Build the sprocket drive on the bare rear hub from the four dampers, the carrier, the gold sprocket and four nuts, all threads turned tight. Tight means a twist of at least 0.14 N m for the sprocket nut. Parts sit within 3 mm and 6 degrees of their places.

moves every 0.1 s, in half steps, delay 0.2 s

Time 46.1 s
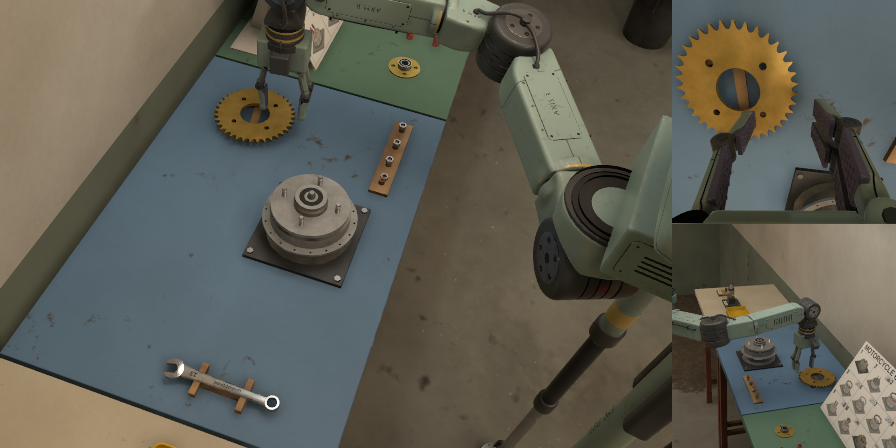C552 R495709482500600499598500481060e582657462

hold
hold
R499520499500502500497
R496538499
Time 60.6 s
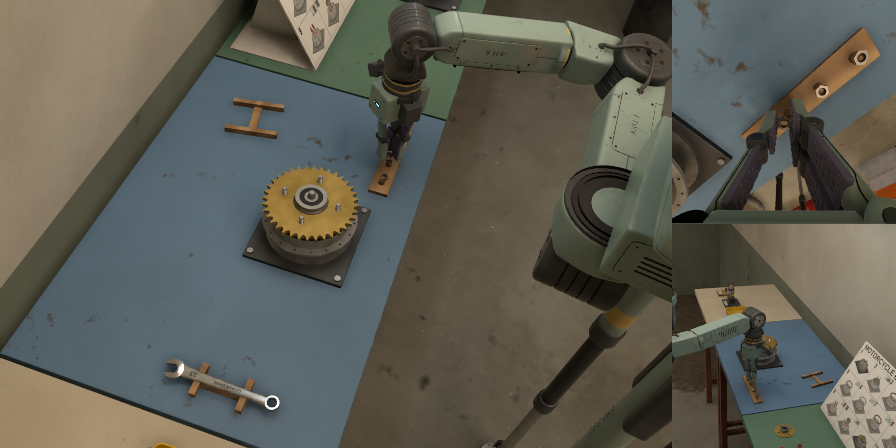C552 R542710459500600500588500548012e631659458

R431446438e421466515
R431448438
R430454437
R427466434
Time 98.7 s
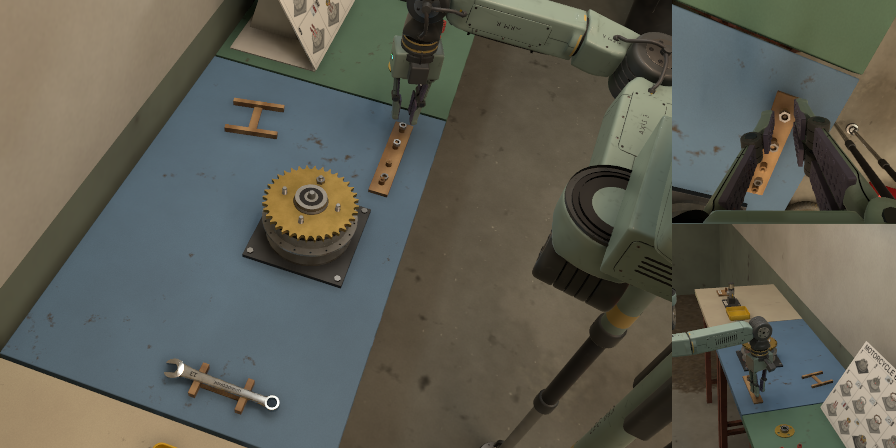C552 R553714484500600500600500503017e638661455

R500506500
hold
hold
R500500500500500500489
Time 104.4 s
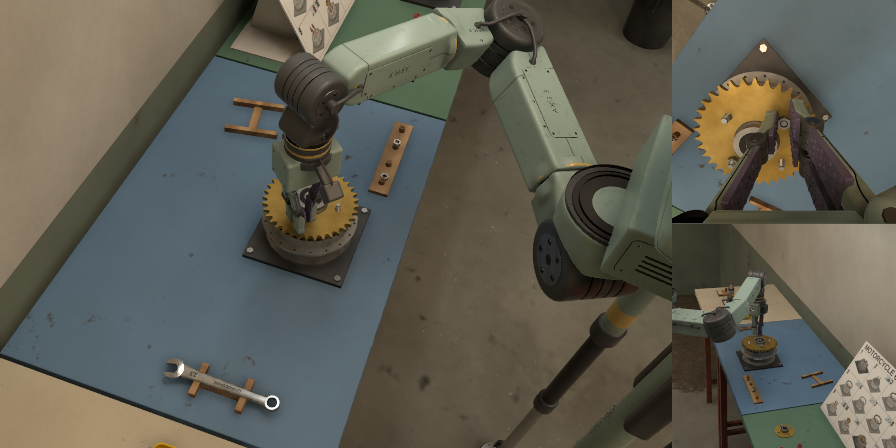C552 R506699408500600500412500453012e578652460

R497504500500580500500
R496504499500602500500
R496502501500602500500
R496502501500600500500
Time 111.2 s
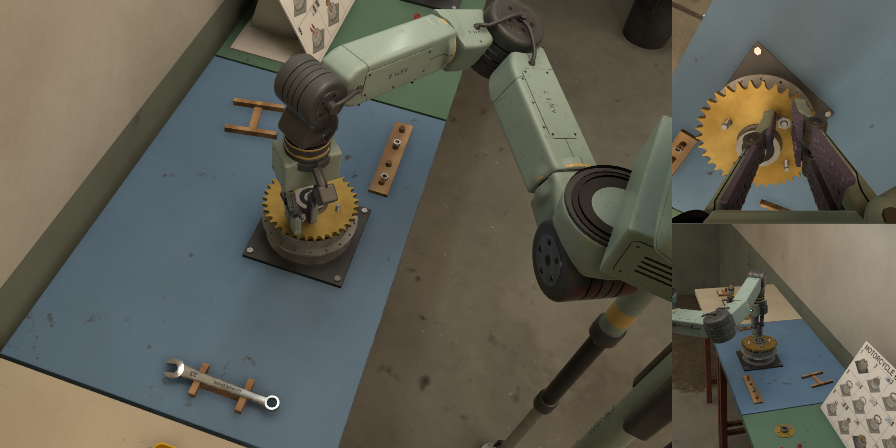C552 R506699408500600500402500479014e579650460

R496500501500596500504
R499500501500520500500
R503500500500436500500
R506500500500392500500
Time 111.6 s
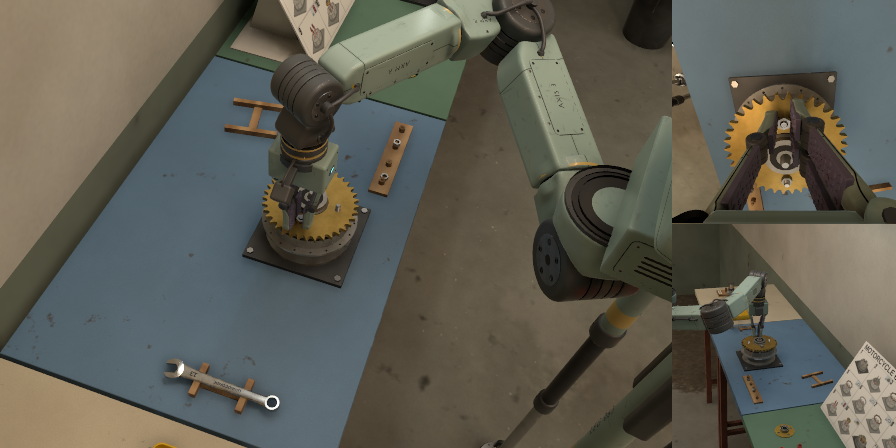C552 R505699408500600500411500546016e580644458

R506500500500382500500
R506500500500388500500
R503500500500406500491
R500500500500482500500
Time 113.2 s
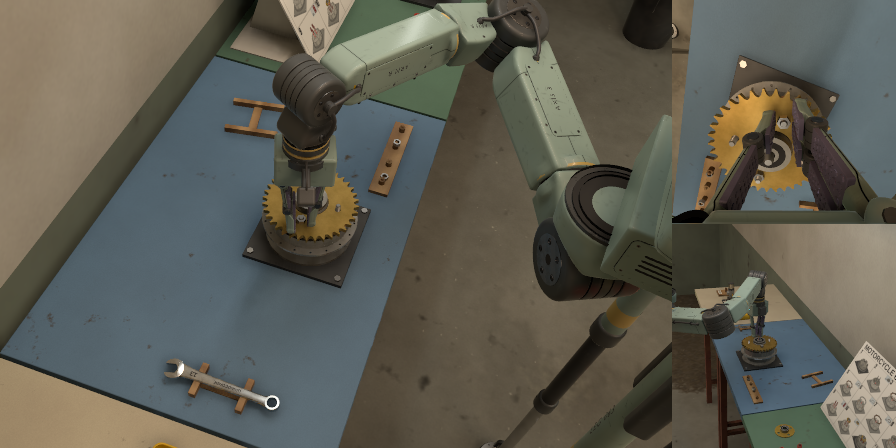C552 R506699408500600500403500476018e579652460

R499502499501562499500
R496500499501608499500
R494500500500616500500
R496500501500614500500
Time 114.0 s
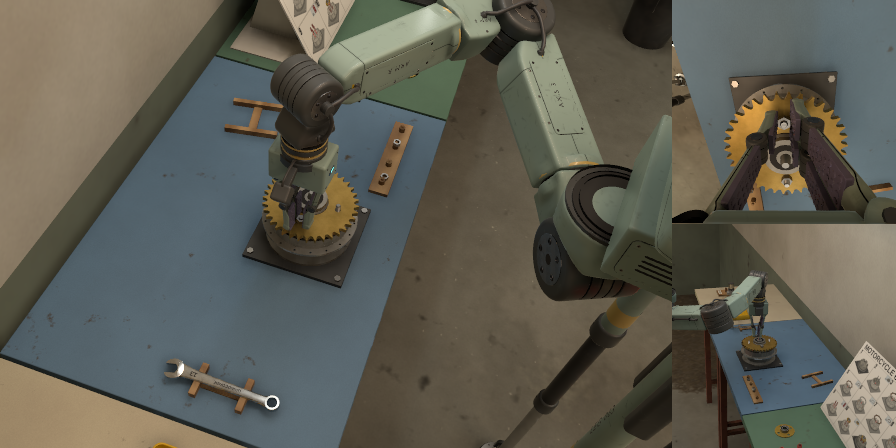C552 R505700408500600500411500546014e580644458

R504500499501386501500
R504500501500388500500
R504500501500406500490
R500500500500482500500
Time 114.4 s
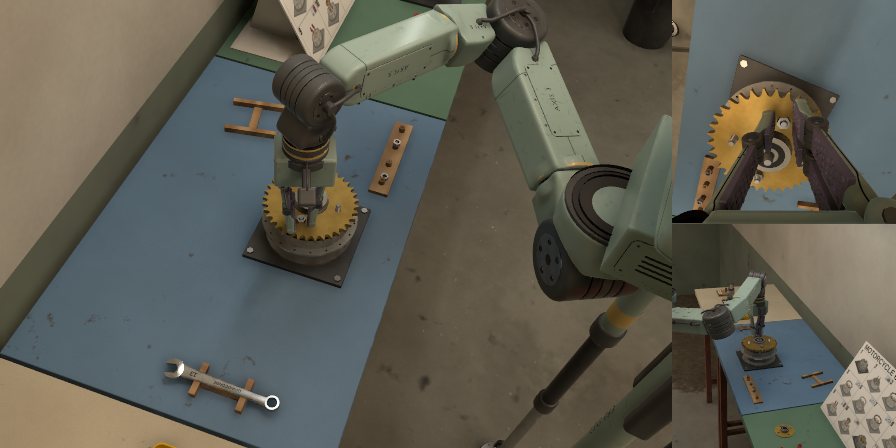C552 R506699408500600500403500475019e578652460

R499502499500564500500
R496500499500608500500
R494500500500616500500
R494500500500614500500
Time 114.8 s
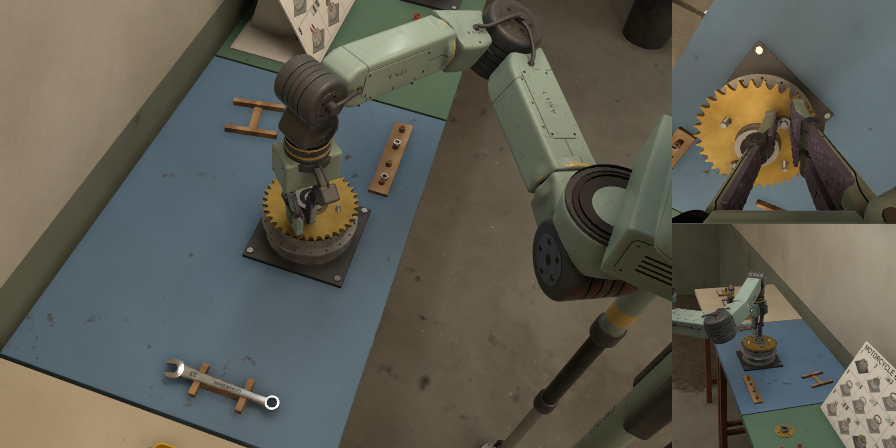C552 R506700408500600500403500477013e579650460

R496500501500594500510
R499500501500520500506
R503500500500436500500
R504500499500392500500
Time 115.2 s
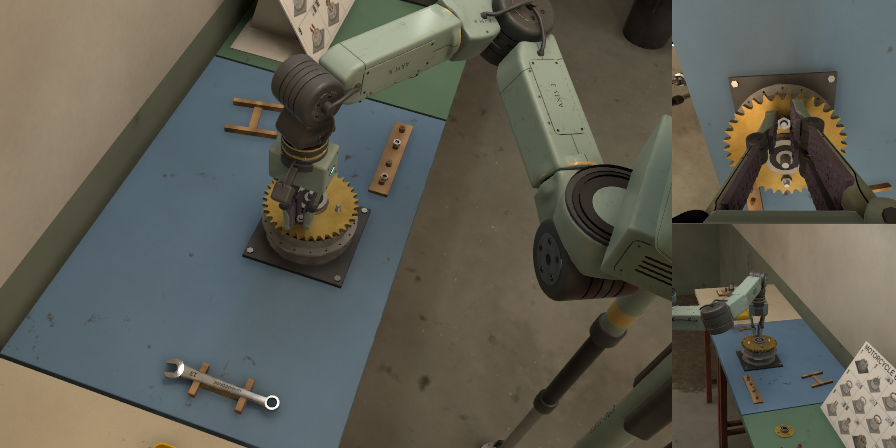C552 R505700408500600500411500546015e580645458

R504500499500384500500
R504500501500386500500
R504500501500406500490e500514503
R503502500500480500500
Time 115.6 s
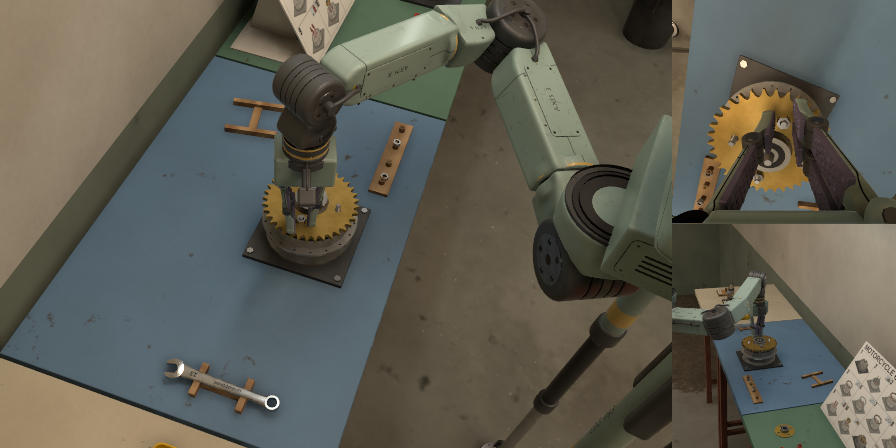C552 R506699408500600500403500475019e578653460

R499500499500564500500
R496500499500608500500
R494500500500618500500e508448486
R494500500501616499500
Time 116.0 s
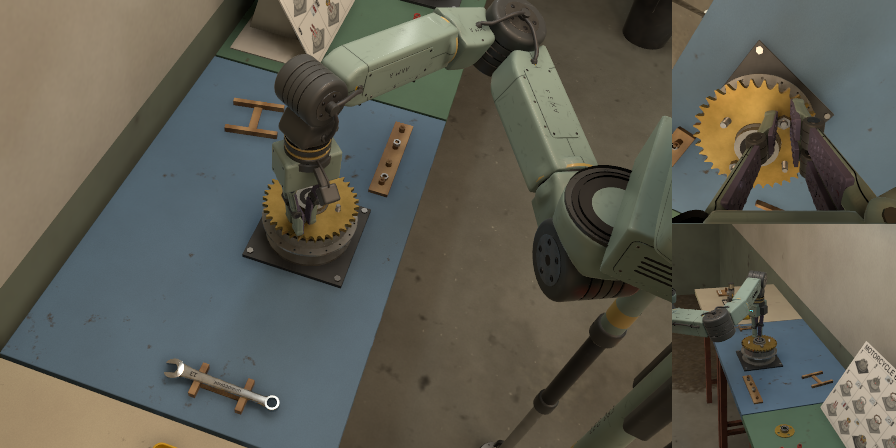C552 R506700408500600500403500477013e580648459

R496500501500596500510e503474491
R499500501500518500506
R501500499500436500500
R504500499500392500500
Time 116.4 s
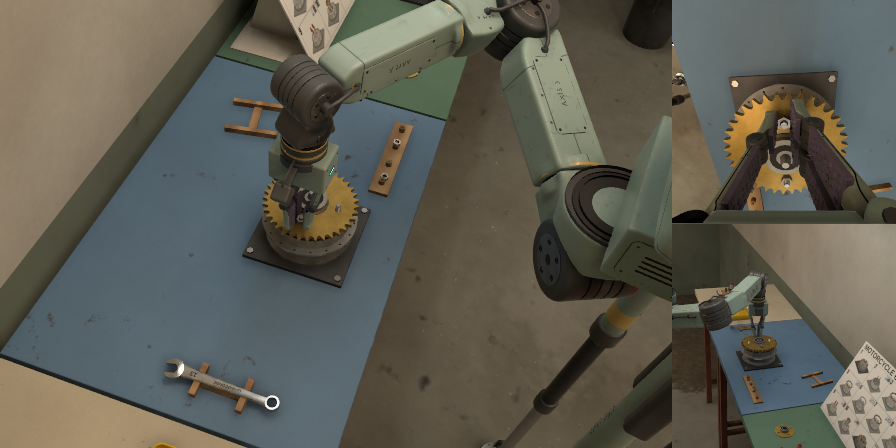C552 R505700408500600499411500546015e580643458

R506500500501386501500
R504500501500396500500
R504500501500416500500
R501500501500448500500
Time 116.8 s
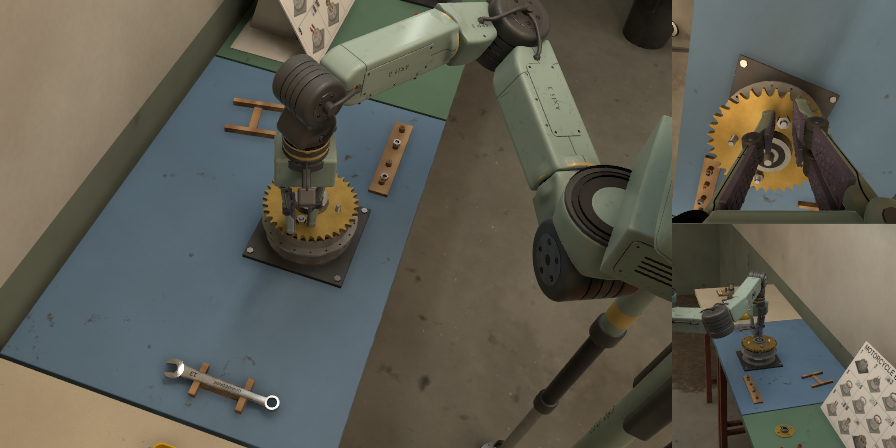C552 R506700408500600500403500476019e579651460

hold
hold
hold
R499500499500538500490
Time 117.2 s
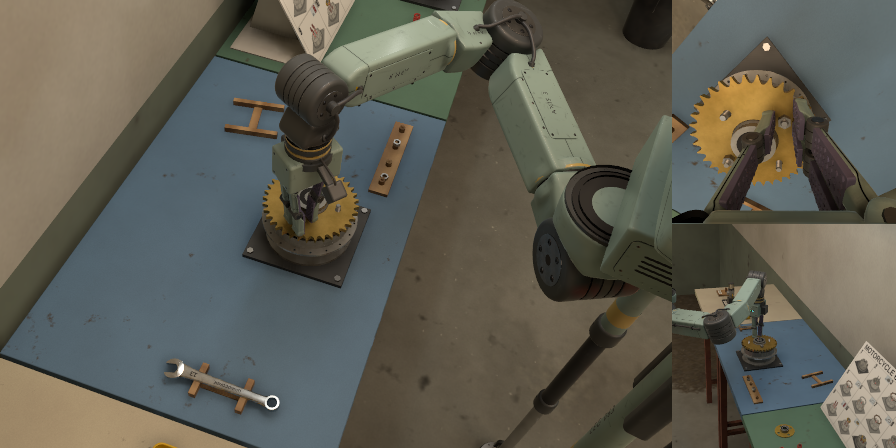C552 R506700408500600500415500447019e578654460

R497500497500576500500
R497500497500602500500
R496500499500610500500
R494500500500612500500
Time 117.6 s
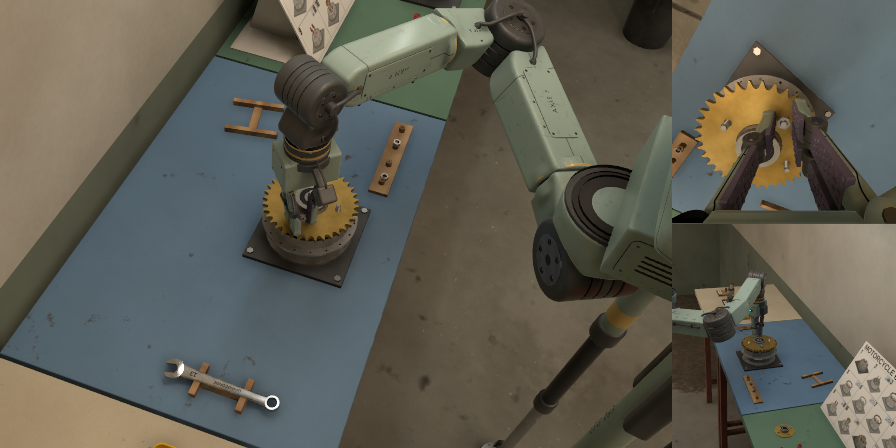C552 R506700408500600500402500479015e579649460

R496500501500594500504
R499500501500520500500
R503500500500438500500
R504500499500390500500
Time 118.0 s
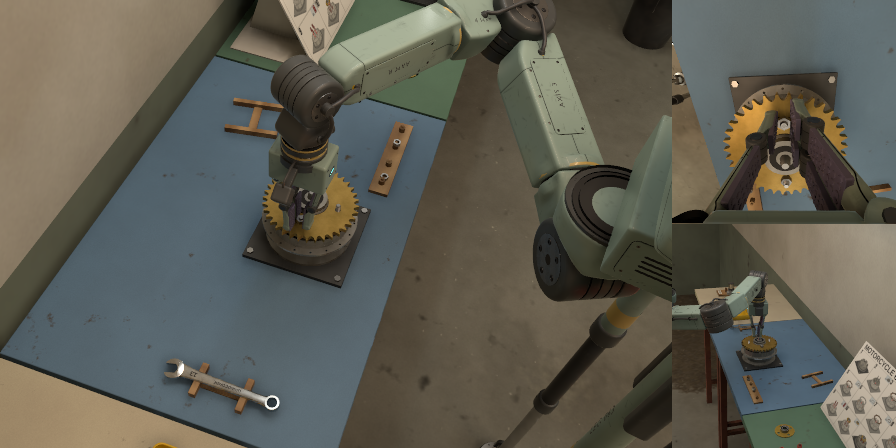C552 R505700408500600500412500547016e580643458

R506500500500384500500
R506500500500388500500
R504500501500404500490
R500500500500480500500
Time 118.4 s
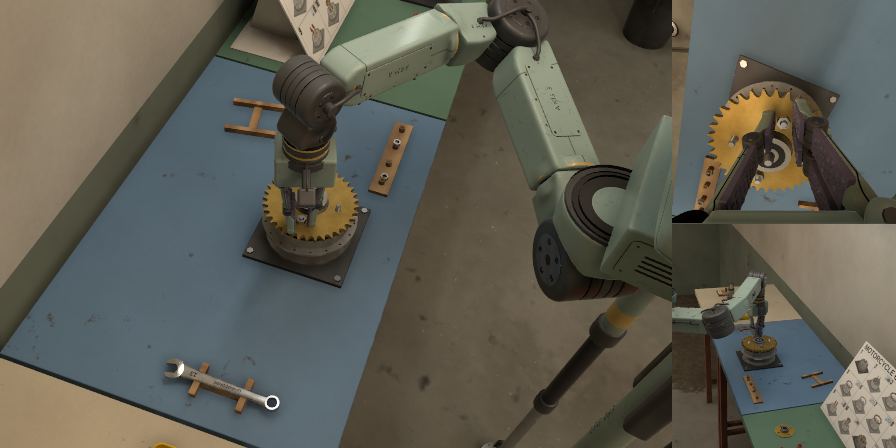C552 R506700408500600500403500476018e579652460

R496502499500564500500
R496500499500608500500
R494500500500616500500
R494500500500614500500
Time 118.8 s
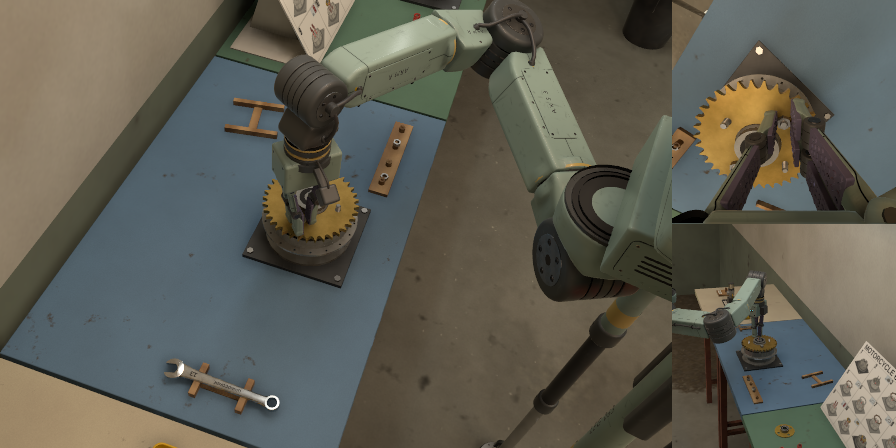C552 R506700408500600500403500477013e579650460

R496500501500596500505
R499500501500520500500
R503500500500436500500
R504500499500394500500
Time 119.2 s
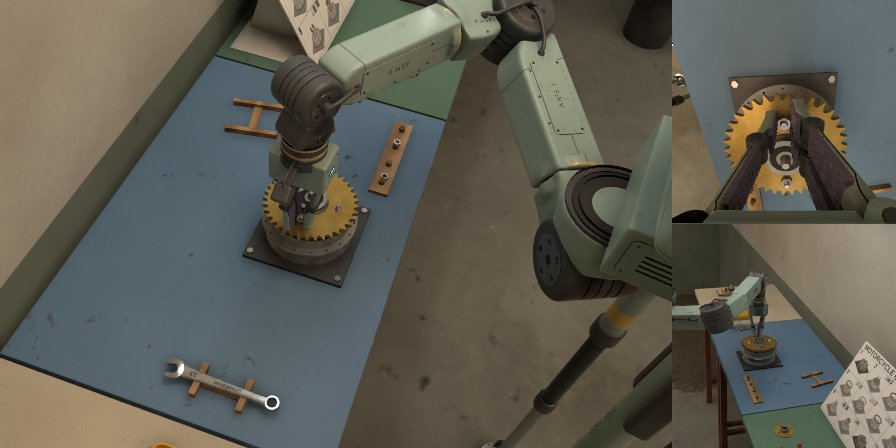C552 R505700408500600500411500546017e580644458

R504500499500386500500
R506500500500386500500
R504500501500404500491
R501500501500482500500
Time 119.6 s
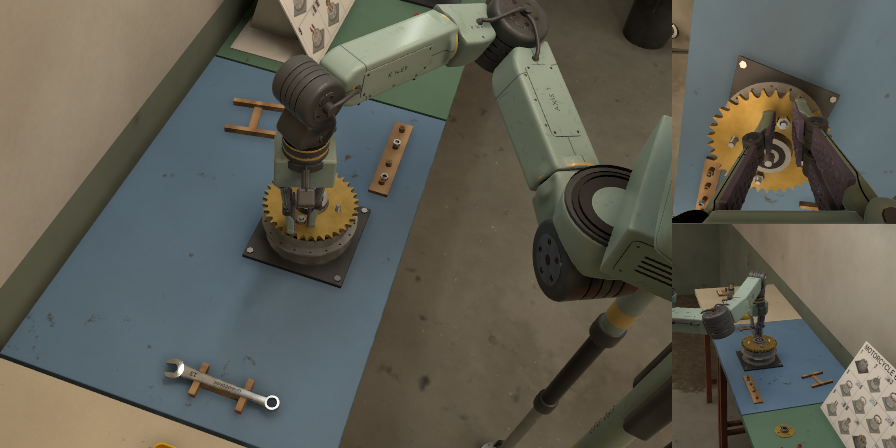C552 R506700408500600500403500475018e578653460

R499500499500564500500
R496500499500608500500
R494500500500614500500
R494500500501614499496
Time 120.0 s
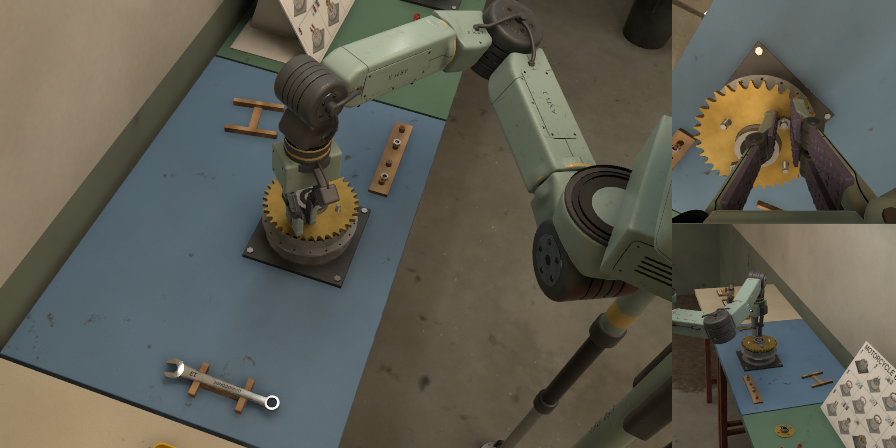C552 R506700408500600500403500477013e579650460

R496500501501596499510
R499500501500518500506
R503500500499438501500
R504500499500392500500
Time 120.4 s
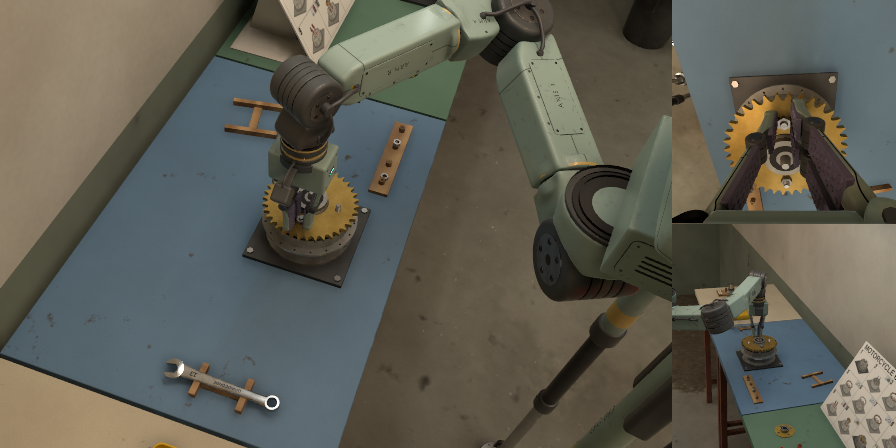C552 R505700408501600500411501546019e580644458

R506500500501386501500
R506500500500386500500
R504500501500406500490
R500500500500480500500
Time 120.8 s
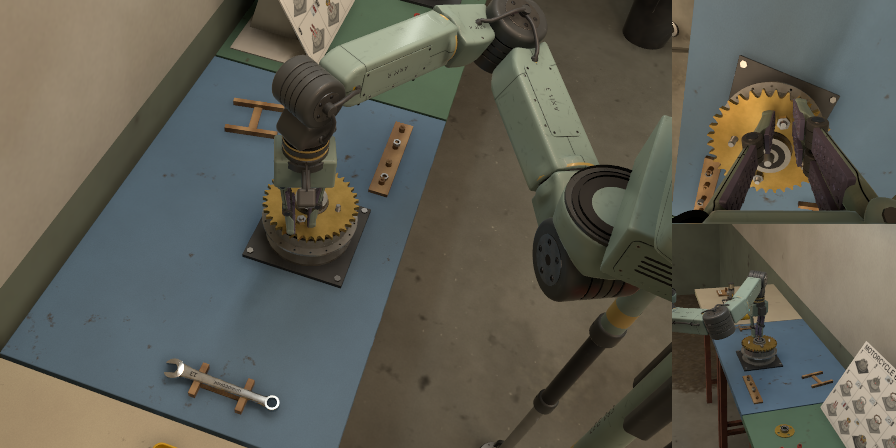C552 R506700408500600500403500476019e579653460

R496502499500562500500
R496500499500608500500
R494500500500618500500
R494500500500612500500
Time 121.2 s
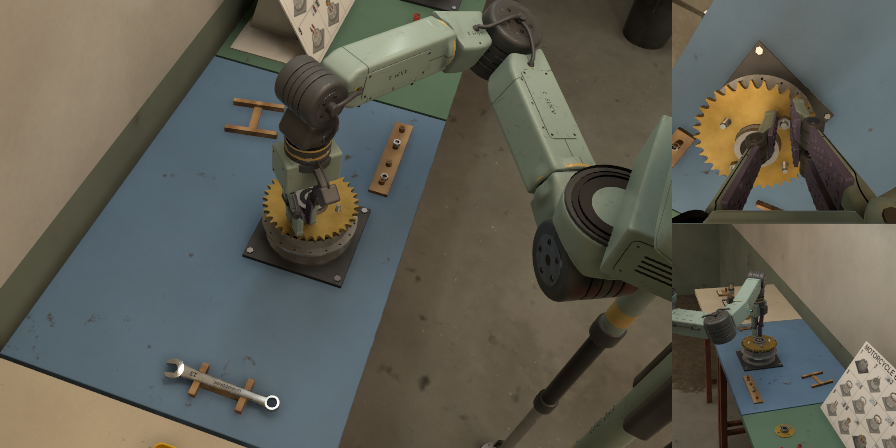C552 R506700408500600500402500478013e579651460

R496500501500594500510
R499500501500518500506
R503500500500438500500
R504500499500392500500
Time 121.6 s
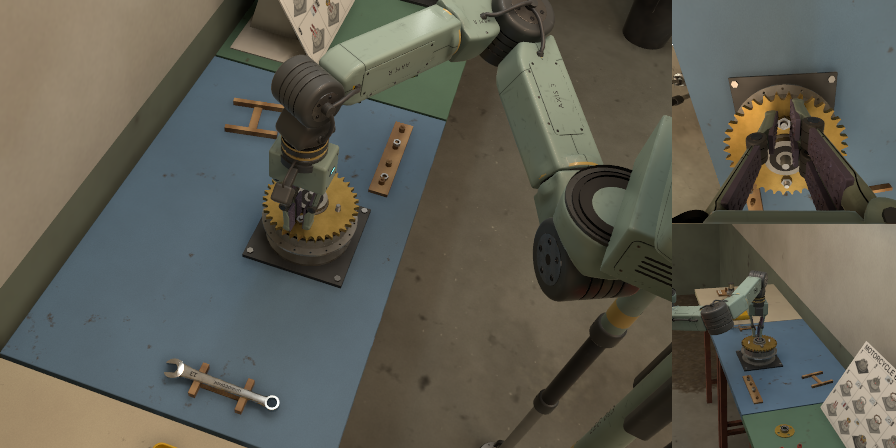C552 R505700408500600500411500546016e580645458

R506500500500382500500
R506500500500388500500
R504500501500406500490e501514504
R500502500500482500500
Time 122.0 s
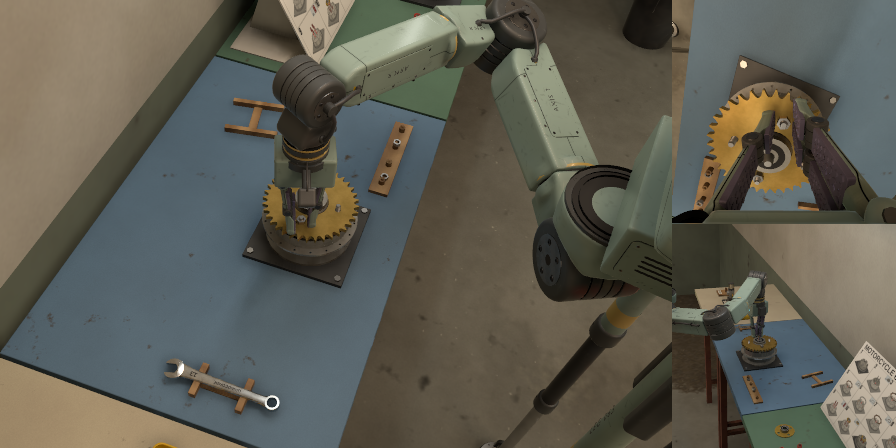C552 R506700408500600500403500475019e578653460

R497502500500562500500
R496500499500608500500
R496500499501616499500e507450487
R494500500501612499500
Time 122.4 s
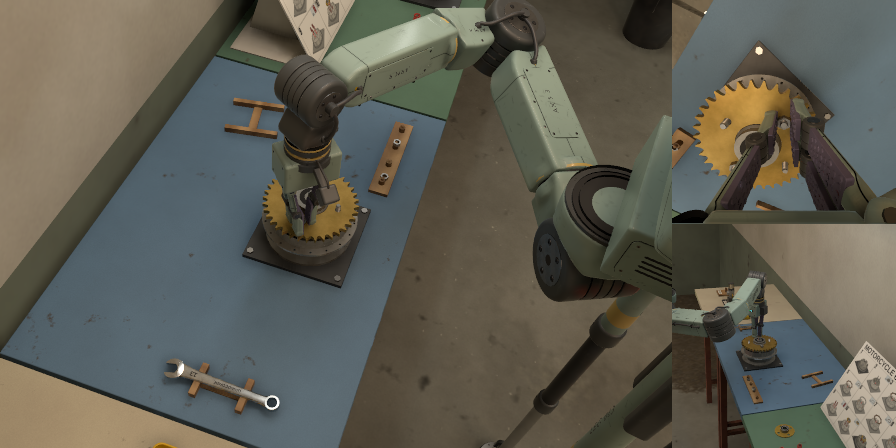C552 R506700408500600499403500477013e579649459

R496500501500596500510
R500500500500518500506
R503500500501438501500
R504500499500392500500
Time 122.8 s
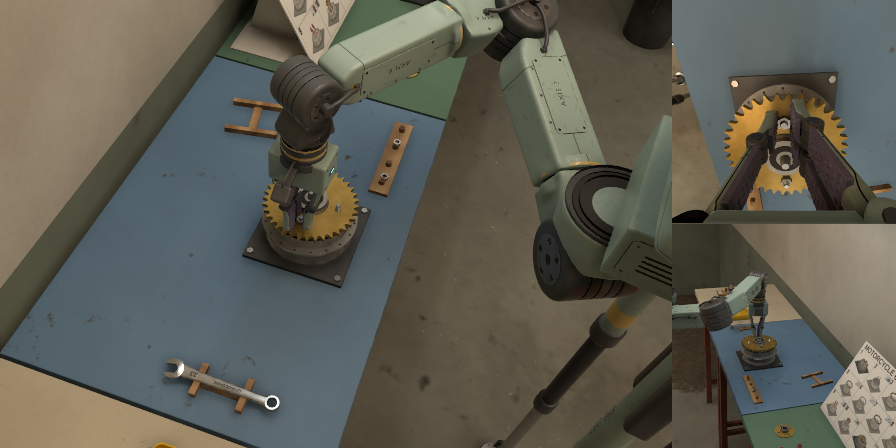C552 R505700408500600499411501546016e581642457

R504500499500386500500
R503500500500394500500
R504500501500412500500
R501500501500450500500
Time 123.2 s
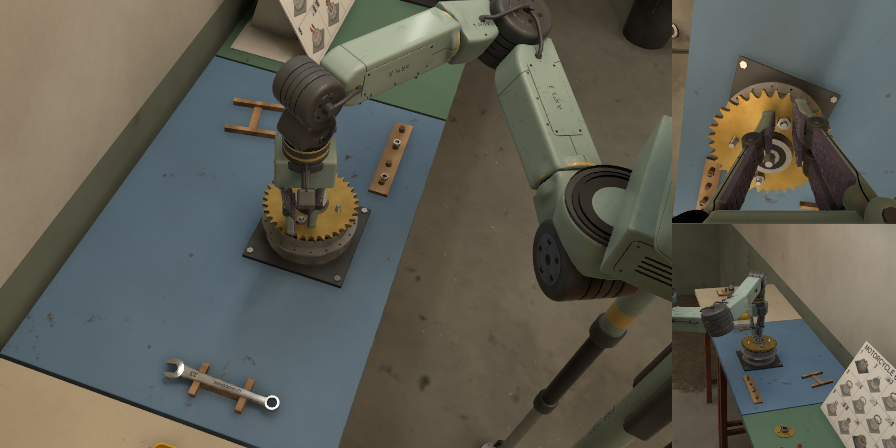C552 R506700408500600500403500476019e579650460

hold
R500500500
R501500501500500500500
hold
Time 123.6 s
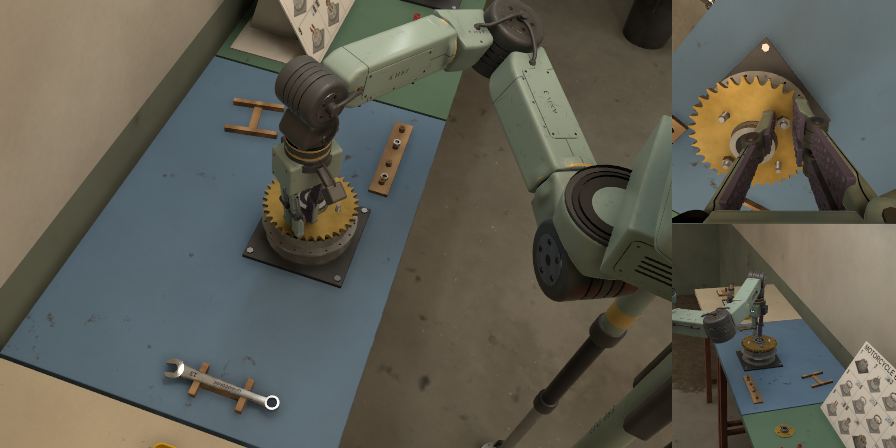C552 R506700408500600500415500447019e579653460

R500500500
R499500499500506500490
R499500499500538500500
R497500497500572500500
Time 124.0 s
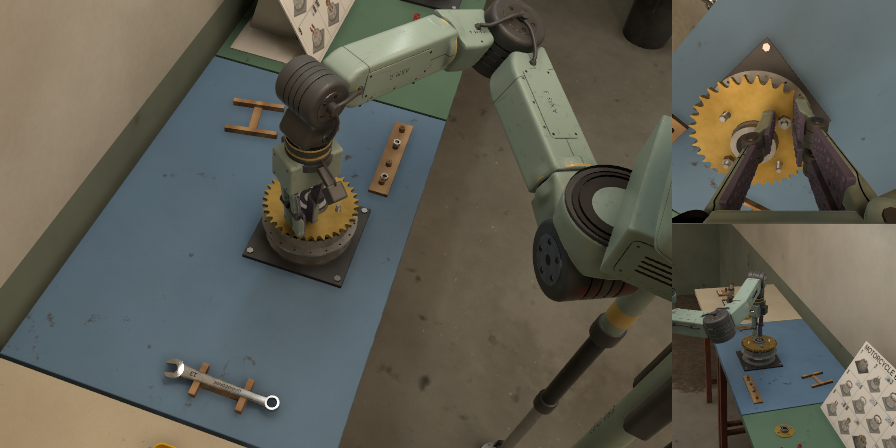C552 R506700408500600500415500447019e579652460

R496500499500598500500
R494500500500610500500
R496500501500612500500
R496500501500596500510
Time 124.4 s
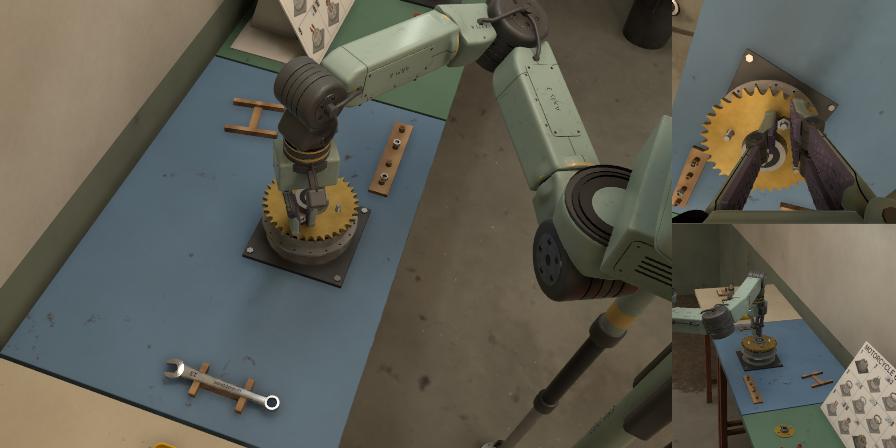C552 R506700407500600500400500498013e580646459

R499500501500520500506
R503500500500436500500
R504500499500392500500
R506500500500384500500
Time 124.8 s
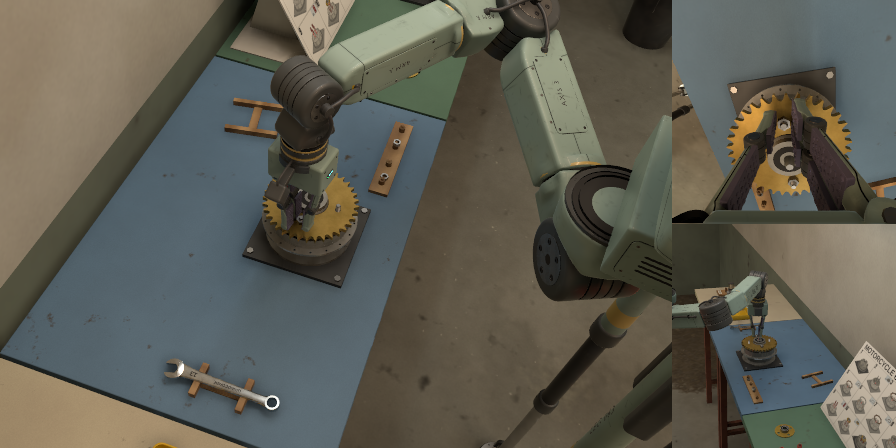C552 R505700408500600500407500536019e580644458

R506500500500388500500
R504500501500404500490
R500500500500480500500
R499500499500562500500
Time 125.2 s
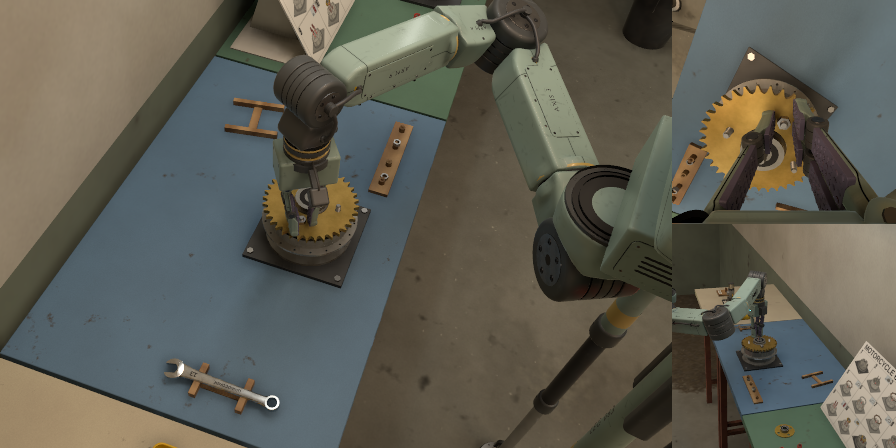C552 R506700408500600499410500457018e579653460

R496500499500608500500
R494500500501618499500e507448487
R494500500501614499500
R496500501500596500510
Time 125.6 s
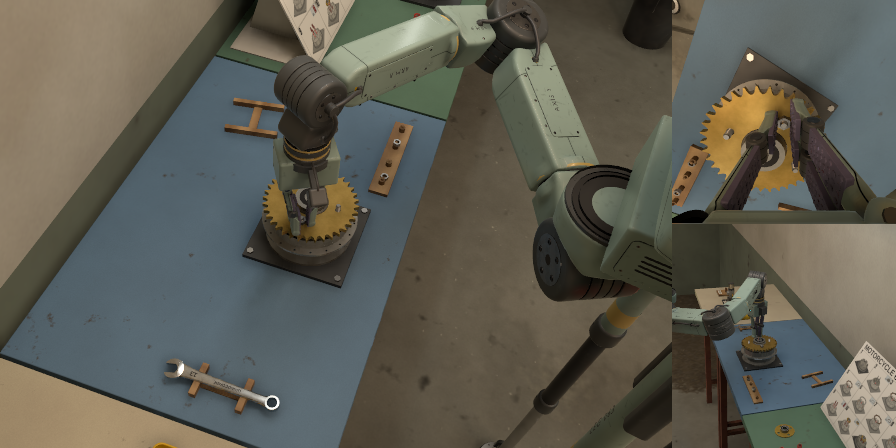C552 R506700408500600499400500498013e580646459

R500500500501518501506
R501500499501436501500
R504500499500390500500
R506500500500384500500
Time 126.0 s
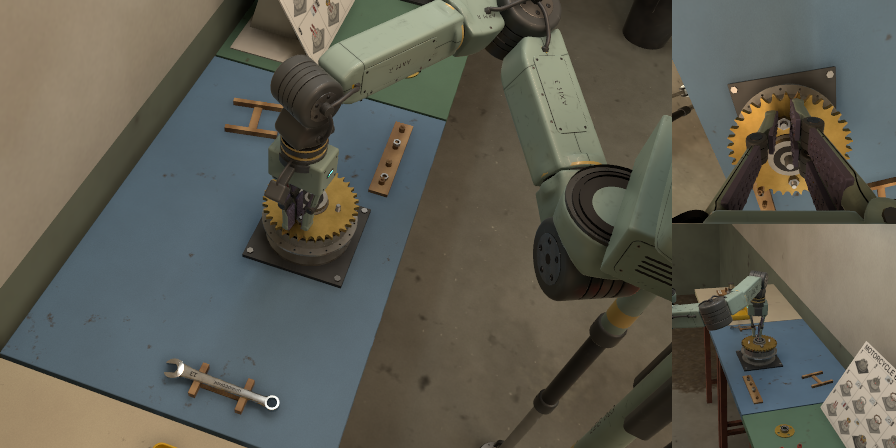C552 R505700408500600500407500536012e580644458

R504500501500386500500
R504500501500406500492
R500502500499482499500
R497502497500564500500
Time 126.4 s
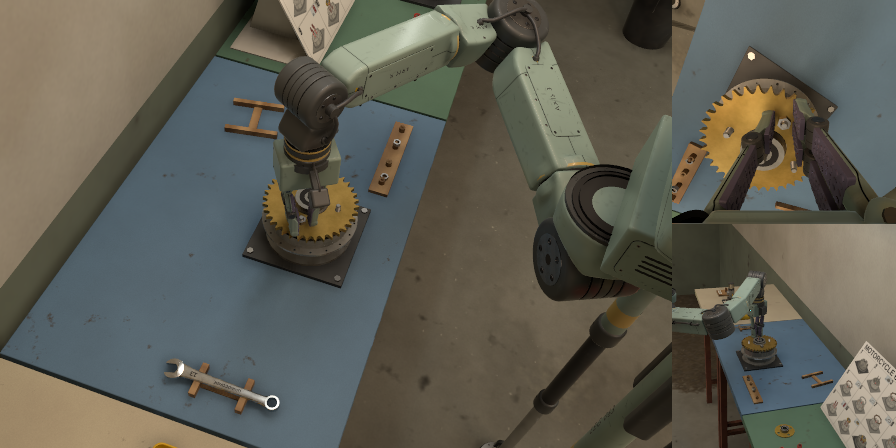C552 R506700408500600500410500457018e579652460

R496502499500608500500
R496500499500616500500
R494500500500614500500
R496500501500596500510
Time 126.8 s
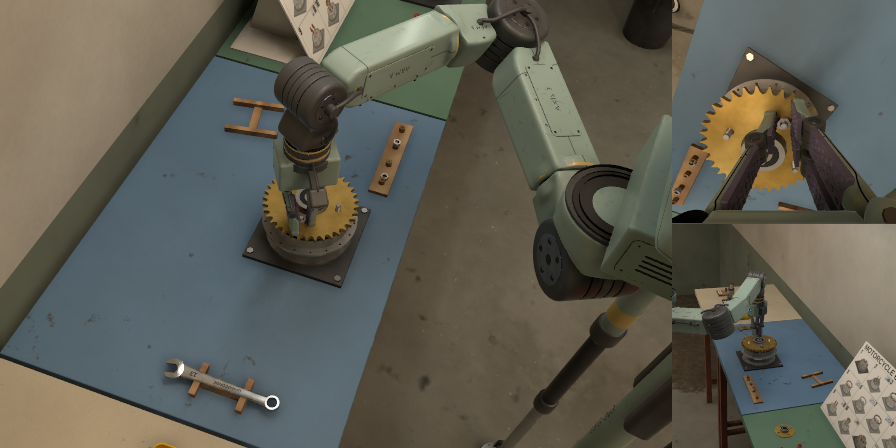C552 R506700408500600500400500498014e580646459

R500500500500520500504
R501500499500438500500
R504500499500392500500
R506500500500382500500
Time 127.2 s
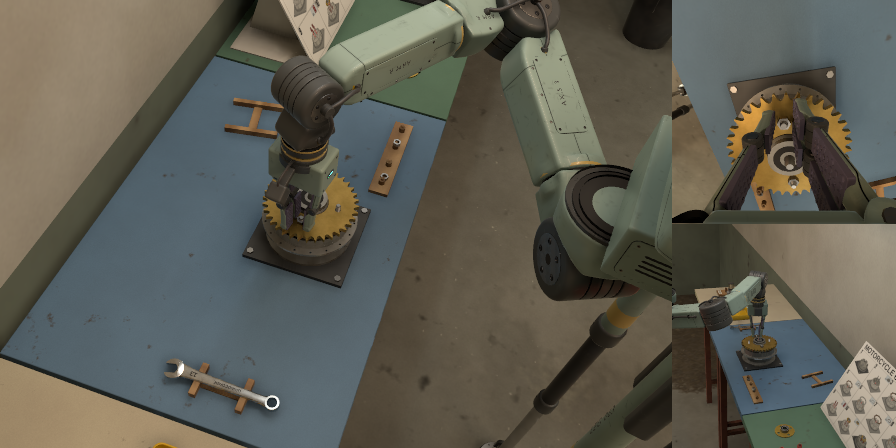C552 R505700408500600500407500536018e580644458

R504500501500386500500
R503502503500406500491
R500502500500482500500
R499500499500564500500
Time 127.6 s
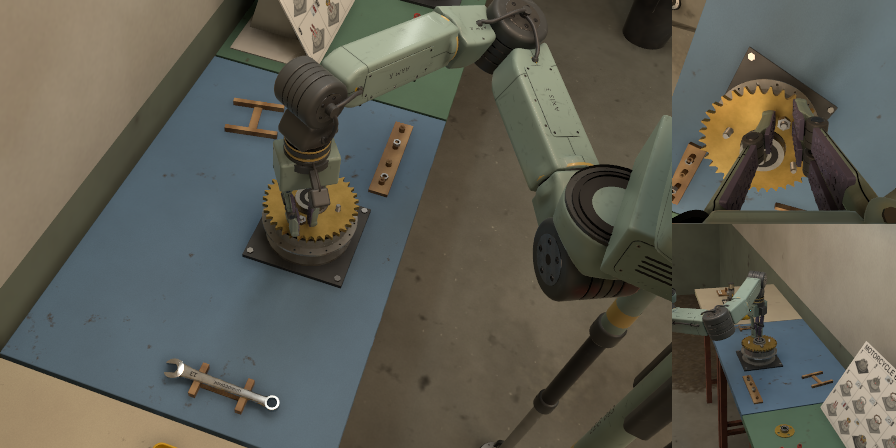C552 R506700408500600500410500457017e579653460

R496500496500610500500
R494500497500616500495
R494500500500612500500
R494500500500594500510
